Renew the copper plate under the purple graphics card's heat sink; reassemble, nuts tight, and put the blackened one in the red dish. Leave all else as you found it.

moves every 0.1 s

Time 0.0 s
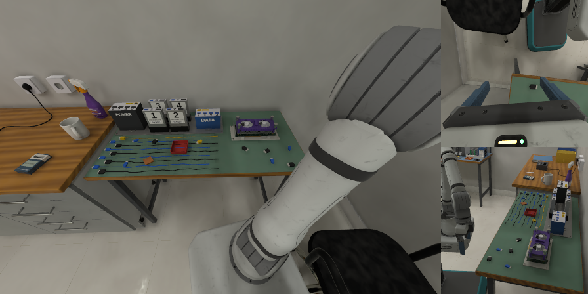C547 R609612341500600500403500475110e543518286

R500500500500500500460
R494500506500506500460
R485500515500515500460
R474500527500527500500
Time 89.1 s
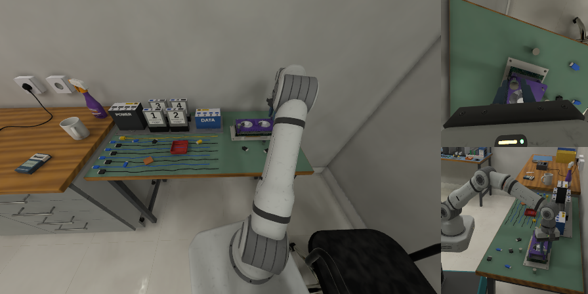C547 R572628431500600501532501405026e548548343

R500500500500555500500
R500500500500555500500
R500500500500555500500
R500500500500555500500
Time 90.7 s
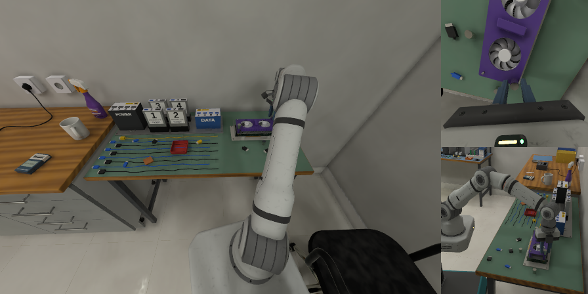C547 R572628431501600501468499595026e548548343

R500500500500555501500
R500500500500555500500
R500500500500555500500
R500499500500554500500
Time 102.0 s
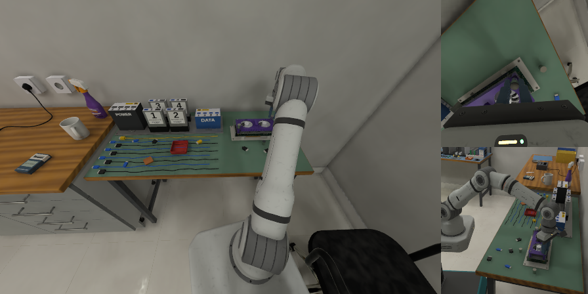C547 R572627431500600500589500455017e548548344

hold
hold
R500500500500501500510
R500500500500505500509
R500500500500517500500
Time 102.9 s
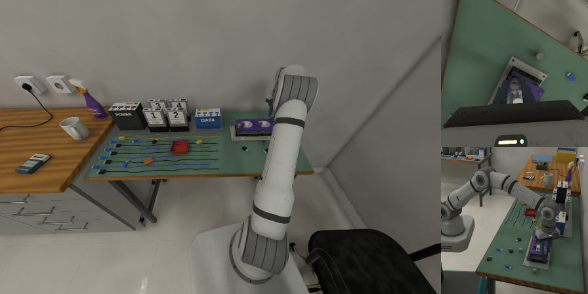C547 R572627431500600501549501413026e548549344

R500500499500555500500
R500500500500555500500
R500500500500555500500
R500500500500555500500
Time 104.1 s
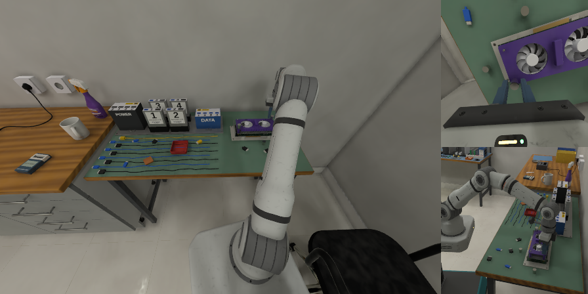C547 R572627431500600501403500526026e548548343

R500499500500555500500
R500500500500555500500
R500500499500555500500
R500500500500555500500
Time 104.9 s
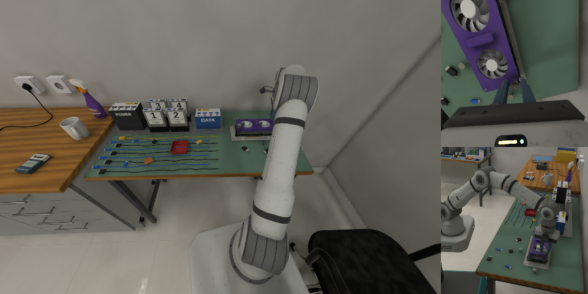C547 R572627431500600501526499597026e548548343

R500500500500554500500
R500500501500549500500
R500500500500540500500
R500500500500524500500
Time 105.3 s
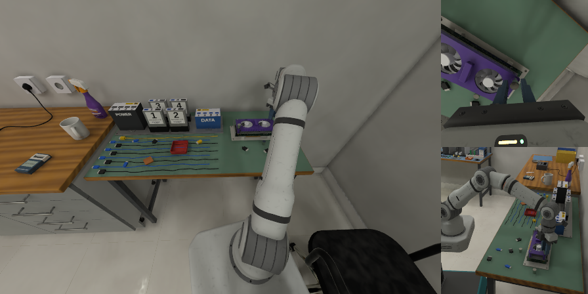C547 R572627431500600501581499558026e548548343

hold
R500499500500502500500
hold
hold
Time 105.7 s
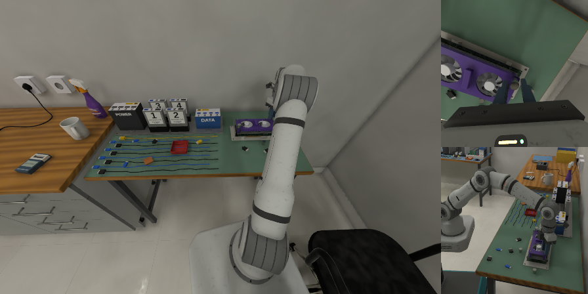C547 R572627431500600501586500551026e548548343

R500500499500498500474
R500500499500495500500
R500500500500483500500
R500499500500468500500
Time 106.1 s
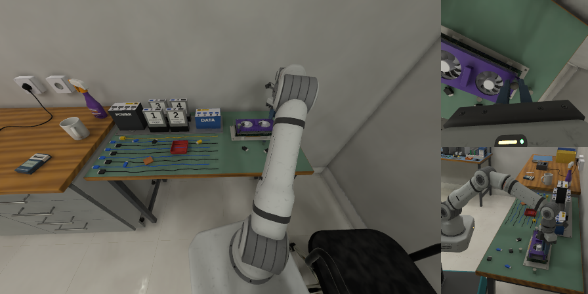C547 R572627431500600501580499560017e548548343

R500499500500456500500
R500499500500449500500
R500499500500446500500
R500499500500445500500
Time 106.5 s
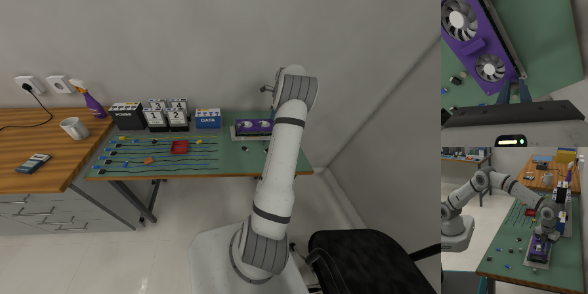C547 R572627431500600501524499597017e548548343

R500499500500445500500
R500499500500445500500
R500499500500445499500
R500499500500445499500
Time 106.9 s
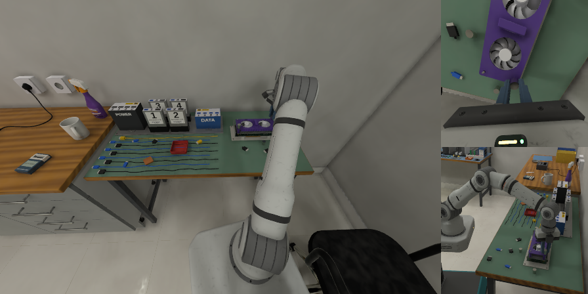C547 R572627431500600501449499586017e548548343

R500499500500445500500
R500499500500445500500
R500499499500445499500
R500499499500445499500
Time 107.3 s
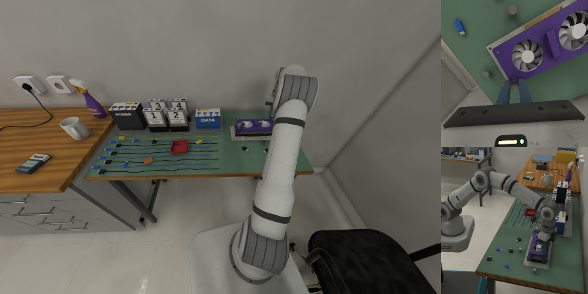C547 R572627431500600501403500525017e548548343

R500499499500445500500
R500499499500445500500
R500499499500445499500
R500499500500445499500
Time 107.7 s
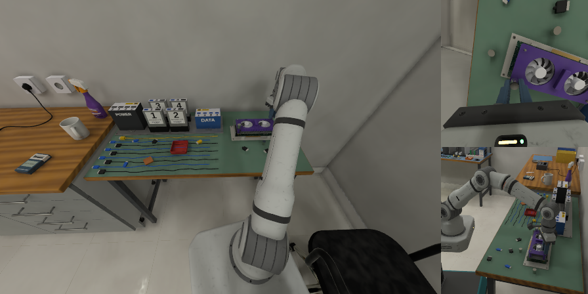C547 R572627431500600501414500449017e548548343

R500499500500445499500
R500499500500445499500
R500499500500445499500
R500499500500445500500
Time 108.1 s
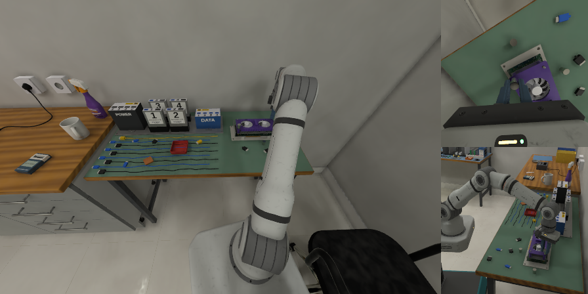C547 R572627431500600501475501403017e548548344

R500499499500445500500
R501499499500445500500
R500498500500445500500
R500498500500446500500
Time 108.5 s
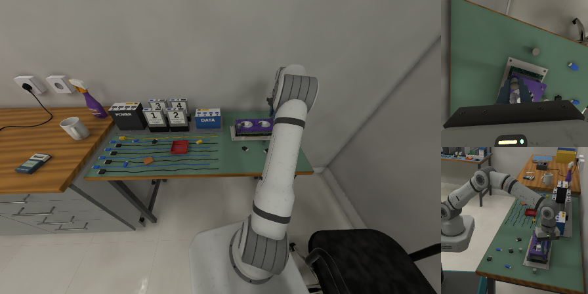C547 R572627431500600501550500414017e548548343

R500498500500451500500
R500498499500459500500
R500499500500476500500
R500500500500491500500
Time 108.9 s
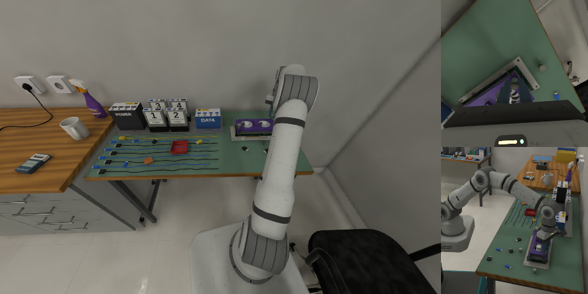C547 R572626431500600500589500454017e548548343

hold
hold
R500488499500512500500
R497478497500526500500
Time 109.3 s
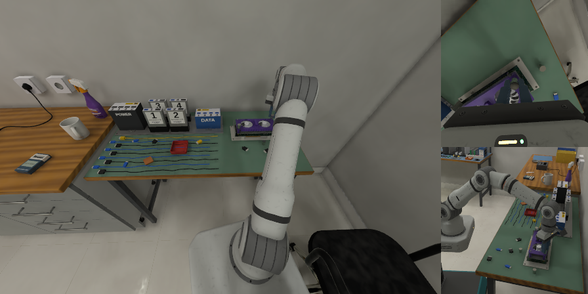C547 R572625431500600500587500450017e547548343

R488476487501540500500
R477483476500549500500
R468491466500553500500
R464497462500554500500
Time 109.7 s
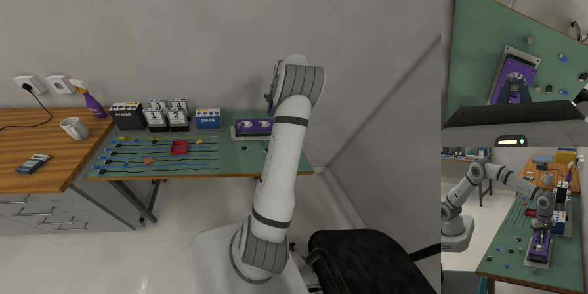C547 R564618423500600501539501408017e542538334

R463500461500555501500
R465502462500555501500
R468507465499555501500
R471512469499555501500
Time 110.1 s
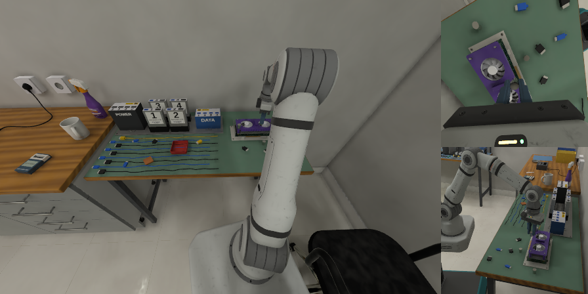C547 R550619407500600501463501407017e535528320

R476519475500556501500
R480524479500556501500
R485531484500555501500
R488537488499554500500
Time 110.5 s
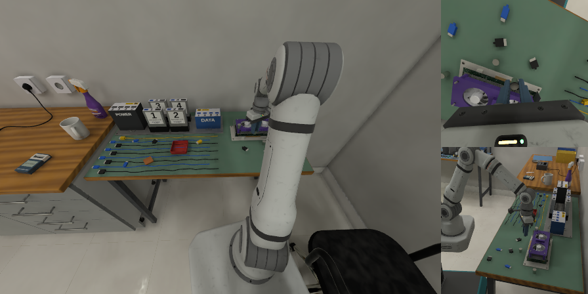C547 R541629398500600501408500461017e532526316

R493540493499550500500
R497538497500543500500
R499528499501527501500
R500517499501512500500
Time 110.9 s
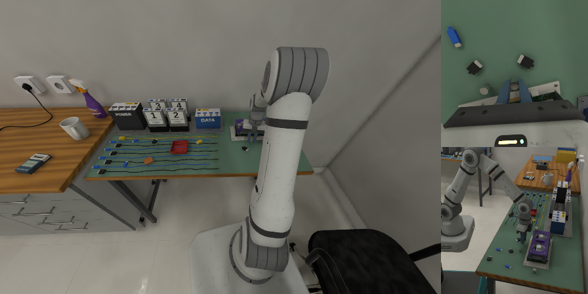C547 R539644396500600501402500518017e532529322

R500507499500503500500
R500502500
hold
R500501500500500500500
hold
R500501500500500500514
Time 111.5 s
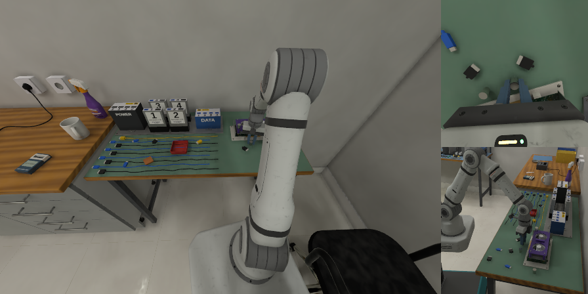C547 R539645396500600501402500521017e532529322

hold
hold
hold
R500497500500502500500
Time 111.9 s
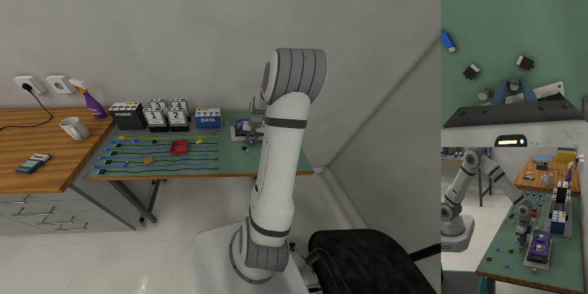C547 R539646395500600501402500521031e532529323

R500489501500512500500
R500479501500525500500
R500467500500540500500
R499459500500550501500
